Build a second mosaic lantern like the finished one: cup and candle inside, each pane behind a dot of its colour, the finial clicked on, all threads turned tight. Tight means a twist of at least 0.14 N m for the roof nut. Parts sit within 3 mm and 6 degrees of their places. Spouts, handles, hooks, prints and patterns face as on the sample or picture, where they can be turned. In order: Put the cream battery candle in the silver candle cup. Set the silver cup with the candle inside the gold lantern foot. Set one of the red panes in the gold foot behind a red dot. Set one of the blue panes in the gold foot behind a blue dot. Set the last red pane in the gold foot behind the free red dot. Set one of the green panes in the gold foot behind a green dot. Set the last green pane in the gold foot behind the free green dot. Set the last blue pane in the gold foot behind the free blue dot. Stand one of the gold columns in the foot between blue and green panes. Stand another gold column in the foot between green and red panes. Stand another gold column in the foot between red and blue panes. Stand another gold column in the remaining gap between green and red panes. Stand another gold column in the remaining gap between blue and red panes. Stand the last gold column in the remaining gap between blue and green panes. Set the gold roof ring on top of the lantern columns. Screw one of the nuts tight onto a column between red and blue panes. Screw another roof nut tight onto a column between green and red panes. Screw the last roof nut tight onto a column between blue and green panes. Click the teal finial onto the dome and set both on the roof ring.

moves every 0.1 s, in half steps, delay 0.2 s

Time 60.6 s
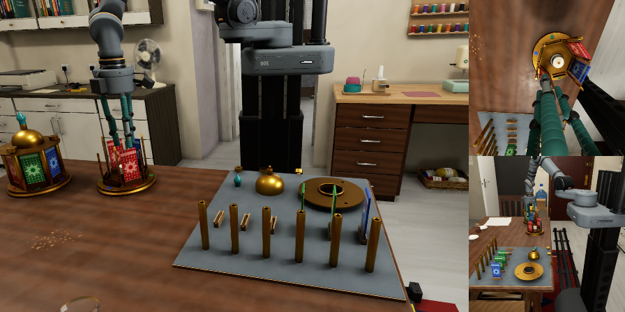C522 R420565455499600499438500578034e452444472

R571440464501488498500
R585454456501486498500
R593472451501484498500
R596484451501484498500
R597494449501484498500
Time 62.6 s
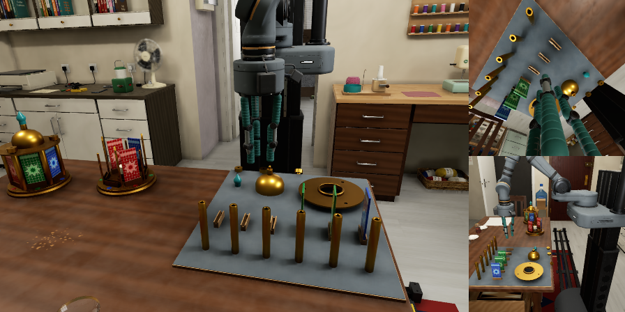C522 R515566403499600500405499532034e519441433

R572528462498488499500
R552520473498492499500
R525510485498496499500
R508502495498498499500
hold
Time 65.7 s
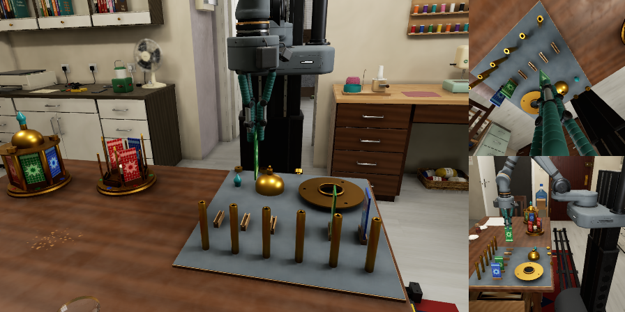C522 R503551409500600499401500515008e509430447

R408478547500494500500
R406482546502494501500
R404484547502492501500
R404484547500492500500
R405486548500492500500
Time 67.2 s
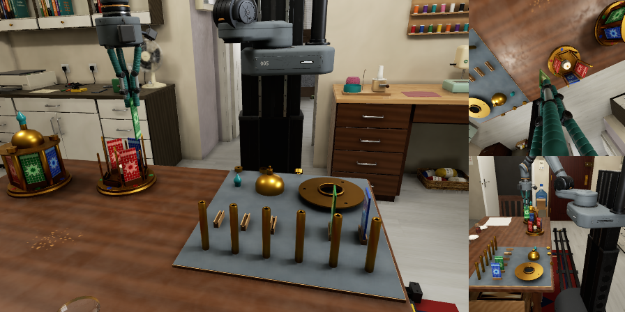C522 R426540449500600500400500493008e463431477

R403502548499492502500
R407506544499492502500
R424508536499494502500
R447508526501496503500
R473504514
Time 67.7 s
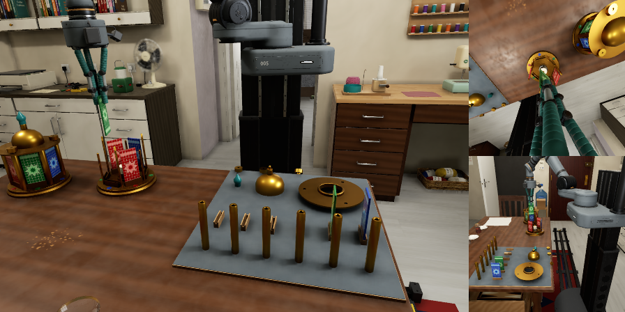C522 R401541462501600500401501487008e447441484

hold
hold
R501500498
hold
hold
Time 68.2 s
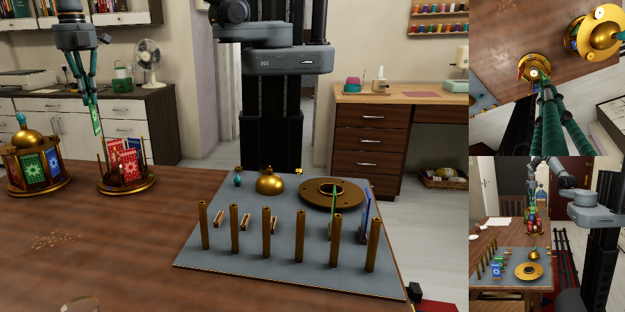C522 R396542465499600501401499486008e445442485

R501518498
R499542497502500501500
R499568497504500500500
R499584497504500500500
R499592497504500500500
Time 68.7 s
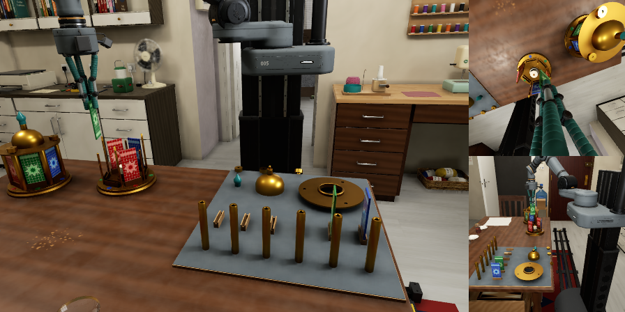C522 R395549464499600502401500486008e442447483

R499588497505500503500
R499570497
R502554497503500502500
R500540500
R498532499
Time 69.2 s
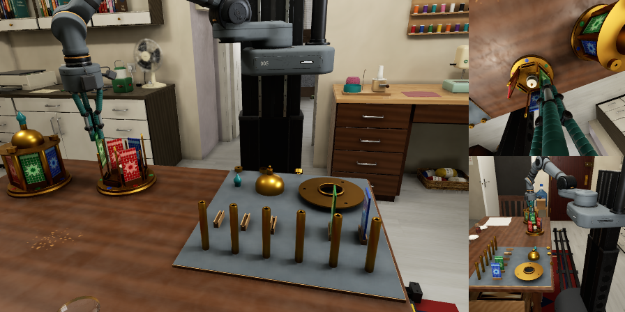C522 R395571464499600506401500486008e437459478

R499518497
R501506494
R501504498496500500500
R500508504493500500500
R499514509491500499500
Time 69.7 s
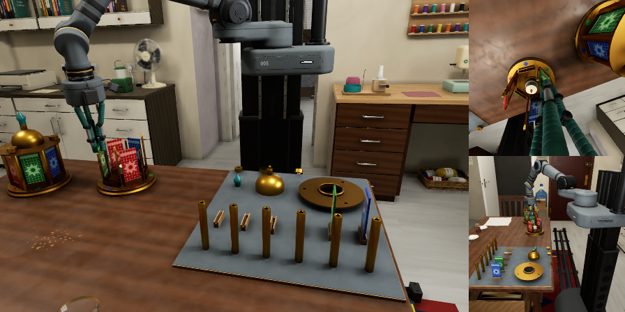C522 R396577463499600506401500486008e436463477

R498514508492500498500
R499510506
hold
hold
R498500499500500500510
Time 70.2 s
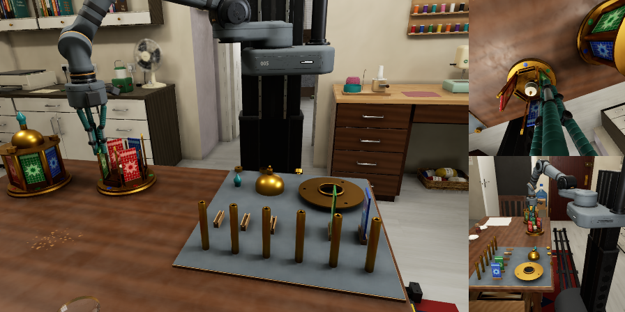C522 R395579465500600500401500486008e434463480

R498500499500500500508
hold
hold
hold
hold
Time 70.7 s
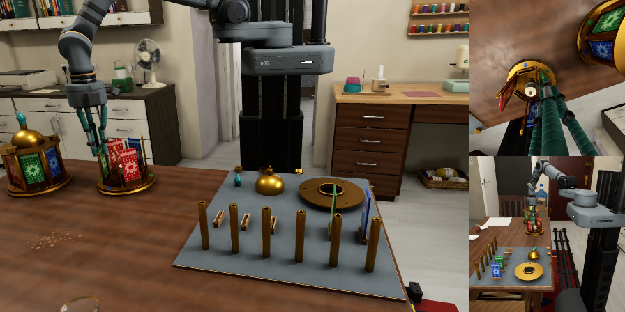C522 R395579465500600500401500486017e434463480

R500500500500500500511
hold
hold
hold
hold
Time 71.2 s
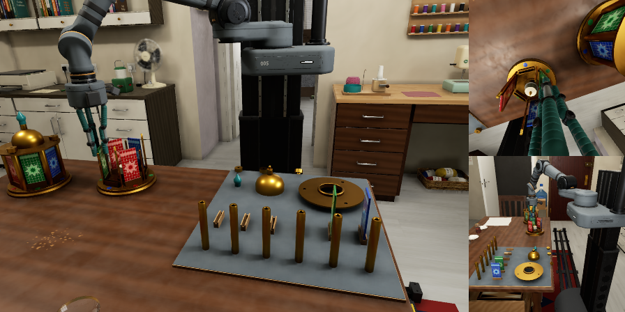C522 R395579465500600500401500486026e434463480

hold
R500486500500500500506
R500464500
R503444499
R505432499
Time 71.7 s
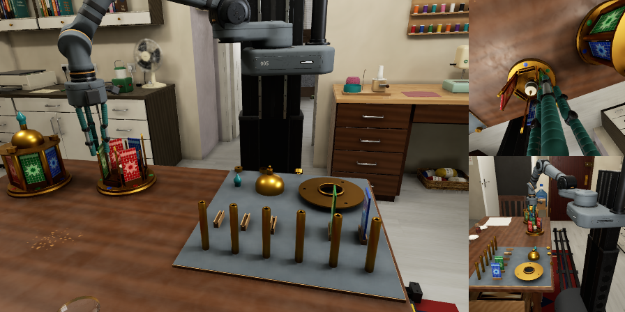C522 R395576464500600500401500486033e435460481

R515426495
R526426488
R544432478501504498500
R563440470501506498500
R577452465501506498500
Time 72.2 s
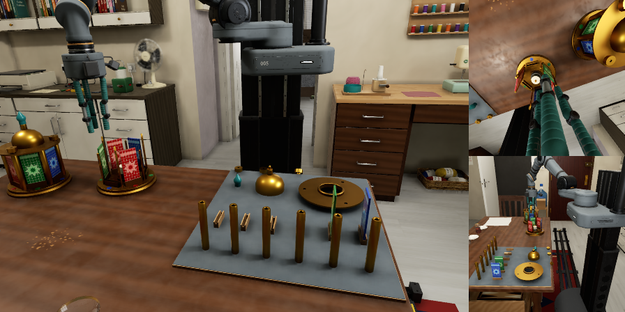C522 R401557462499600500401499487034e444446481

R588462460501506498500
R595474455501506498500
R598482454501506498500
R598490454501508498500
R598494454501508498500
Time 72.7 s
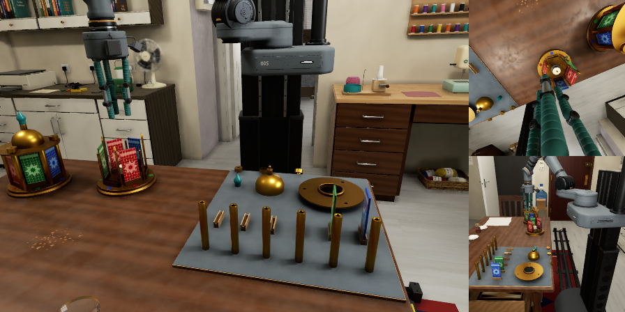C522 R424547450499600500400499492034e461433475

R598498454501506498500
R598502454500506500500
R598506454500506500500
R598508454499506497500
R596510453499508497500
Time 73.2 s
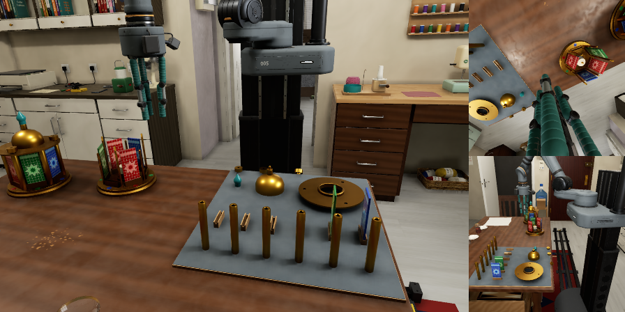C522 R451547438499600500400499499034e478429466

R597512456500508500500
R597514456500506500500
R598516454500506500500
R596518453501506498500
R595520455499506497500
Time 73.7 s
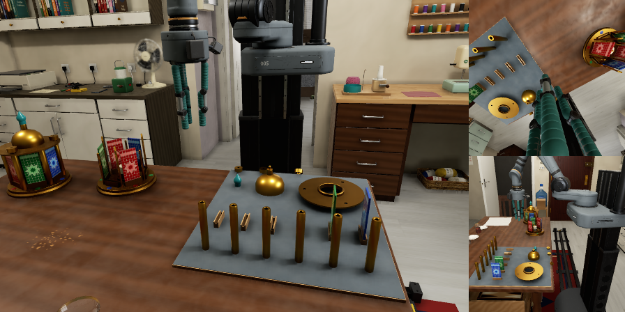C522 R477550425499600500400499506034e494428455

R595520455498508499500
R597522456498508499500
R596522453500506500500
R594524454500506500500
R595526455498506499500
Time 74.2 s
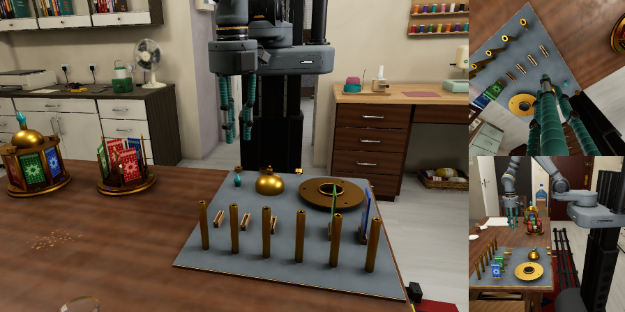C522 R503556412500600500401500512034e511433443

R595528455498506499500
R595528455498506499500
R594530457498506499500
R593534456498506499500
R591536455498506499500
